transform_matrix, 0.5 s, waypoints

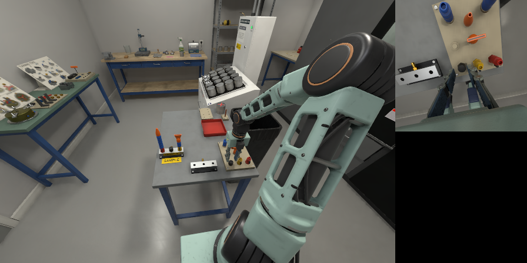R 429 -128 60, 0 0 -100, -2 -100 0, 36. Base. Camera 3 124 663, 74 -10 -67, -14 -99 0
matrix: 1.000 -0.017 0.002 0.429 -0.017 -1.000 0.002 -0.128 0.002 -0.002 -1.000 0.060; gripper: 0.036
base: 0.000 0.000 0.000

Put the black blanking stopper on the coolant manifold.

matrix: 1.000 -0.017 0.001 0.427 -0.017 -1.000 -0.001 -0.130 0.001 0.001 -1.000 0.024
